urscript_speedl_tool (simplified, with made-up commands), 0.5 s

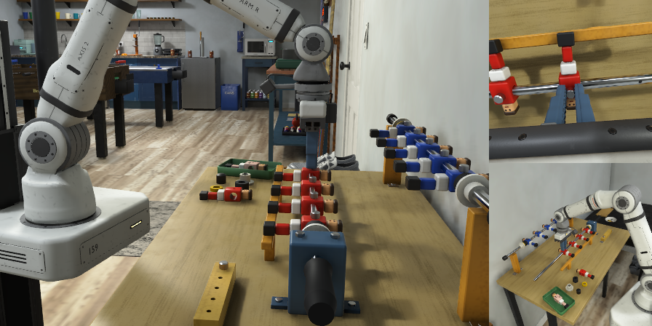R 132 230 990, 1 100 1, 12 -1 99, 11. Camera 331, 0 23 97, 100 0 0

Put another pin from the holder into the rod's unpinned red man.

speedl(in_tool([0.000, 0.000, 0.000, 0.00, 0.01, 0.00]), a=5)
rq_move(254)
